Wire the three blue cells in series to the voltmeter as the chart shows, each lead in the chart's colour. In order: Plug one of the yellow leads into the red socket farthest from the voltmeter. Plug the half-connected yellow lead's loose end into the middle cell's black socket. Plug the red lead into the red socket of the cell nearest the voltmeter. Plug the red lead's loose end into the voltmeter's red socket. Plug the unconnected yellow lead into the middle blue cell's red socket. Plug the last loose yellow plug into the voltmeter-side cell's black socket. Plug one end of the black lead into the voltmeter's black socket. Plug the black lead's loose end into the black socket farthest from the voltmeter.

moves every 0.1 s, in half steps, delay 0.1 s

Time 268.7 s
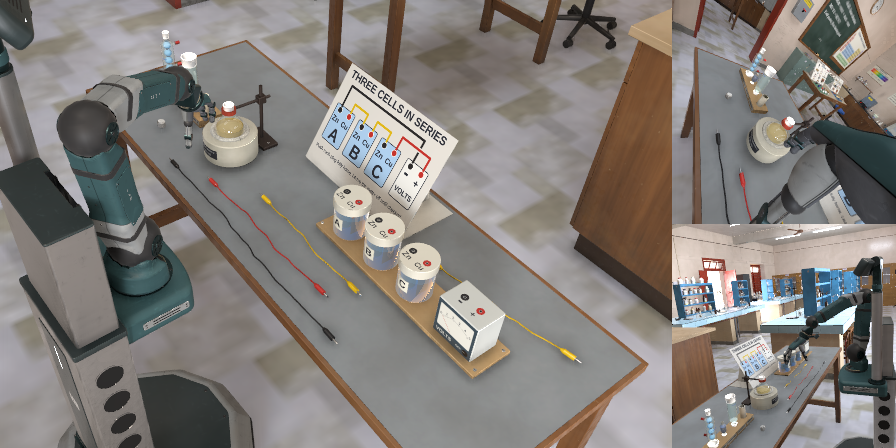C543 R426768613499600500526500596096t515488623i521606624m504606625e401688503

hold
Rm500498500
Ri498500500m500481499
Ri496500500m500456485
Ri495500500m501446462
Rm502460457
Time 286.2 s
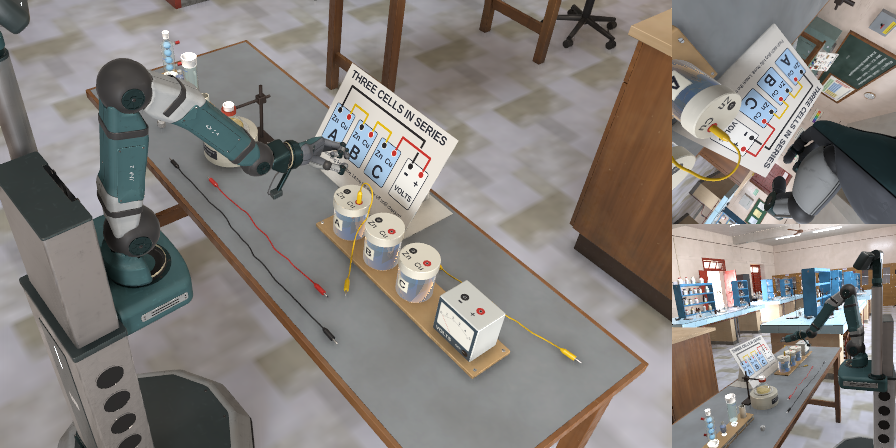C543 R520758578597523488512504599012t517527606i517566608m506543574e413679524

R500454500e496458498
R500458500e500458500
R500460500e500458500
R500458500e500458500
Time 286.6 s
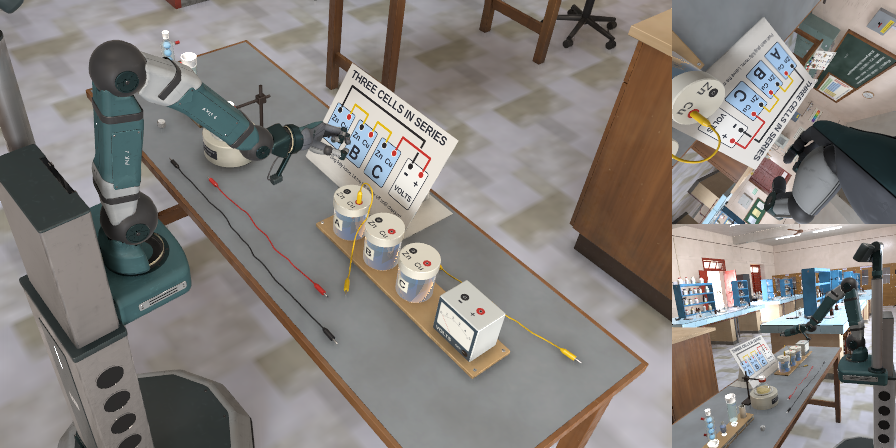C543 R520748578597523488512504599012t517527606i517566608m506543574e412669523

R500458500e500458500
R500460500e502458502
R500460500e502458502
R500458500e500458500
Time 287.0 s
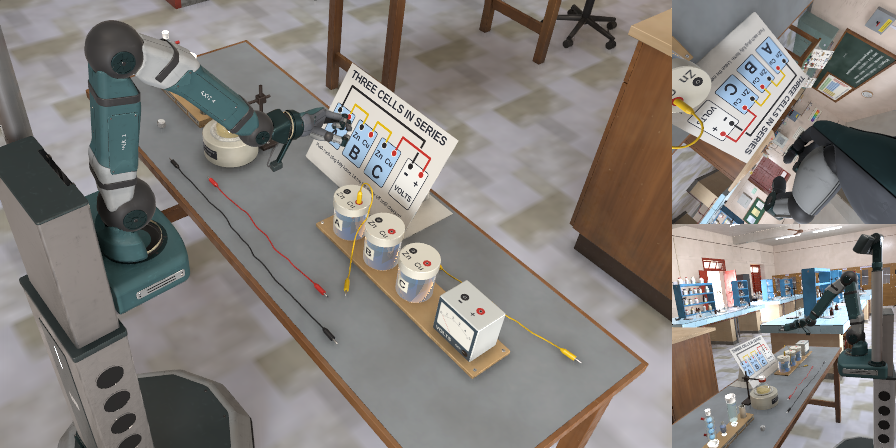C543 R520739578597522488512504599012t517527606i517566608m506543574e412660523

R500458500e500458500
R500458500e500458500
R500460500e502458500
R500458500e500458500
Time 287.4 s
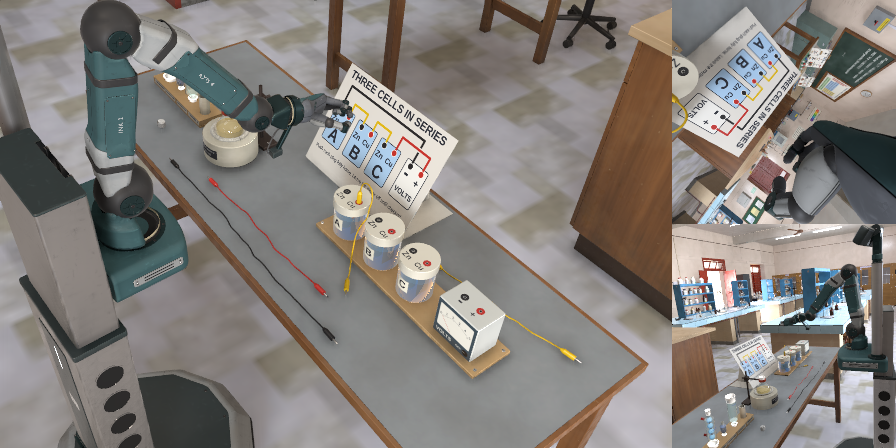C543 R520729578597523488512504599012t517527606i517566608m506543574e412651523

R500460500e502458500
R500458500e500458500
R500458500e500458500
R500456500e500458500
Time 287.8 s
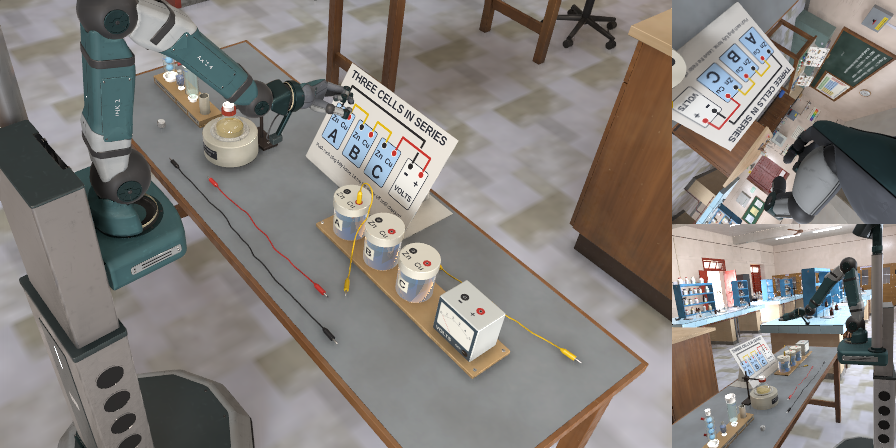C543 R520720578597523488512504599012t517527606i517566608m506543574e412642523

R500458500e500458500
R500460500e500460500
R500462500e500460500
R500462500e502460500
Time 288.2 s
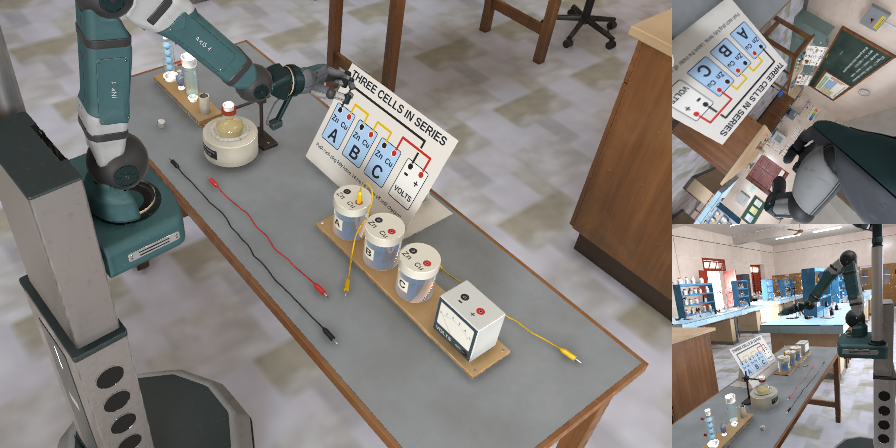C543 R520711578597523488512504599012t517527606i517566608m506543574e412632523

R500460500e502460500
R500458500e500460500
R500458500e500460500
R500460500e502460500
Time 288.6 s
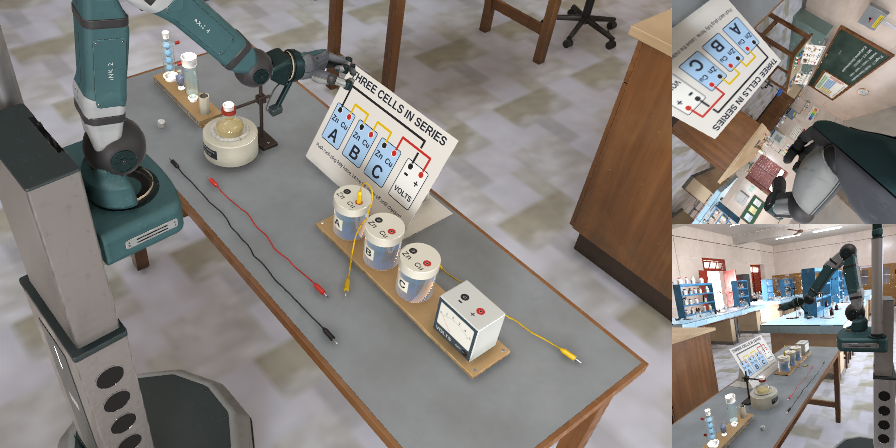C543 R520702578597523488512504599012t517527606i517566608m506543574e412624523

R500462500e502460502
R500468500e506460504
R500474500e510464505
R500482500e506476504
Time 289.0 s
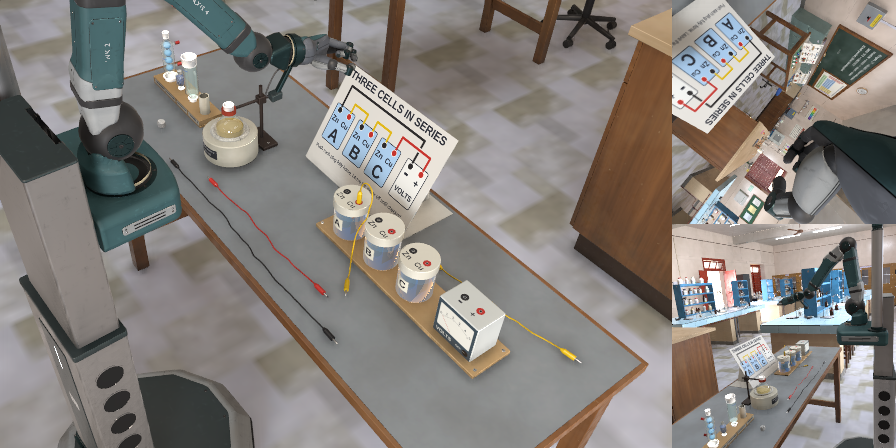C543 R520694578597523488512504599012t517527606i517566608m506543574e413615524

R500490500e502490500
hold
hold
hold
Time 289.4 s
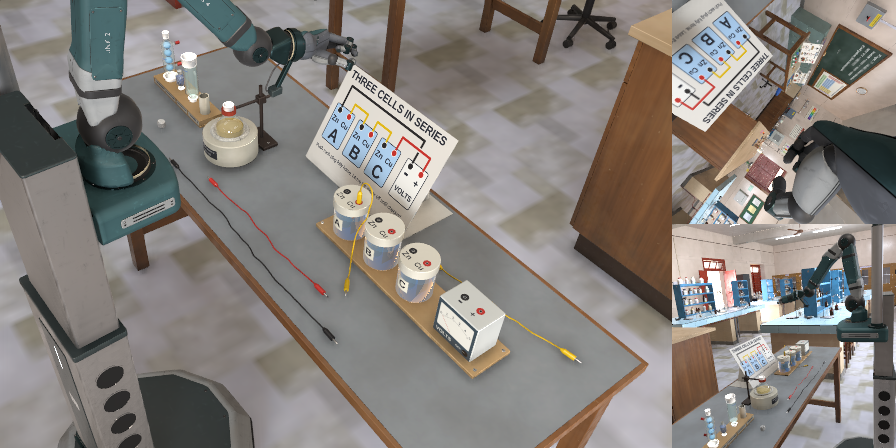C543 R520692578597523488512504599012t517527606i517566608m506543574e414611524

R501514490505504508500
R503532480511510517500
R506552467518516529500
R507568459523522536500
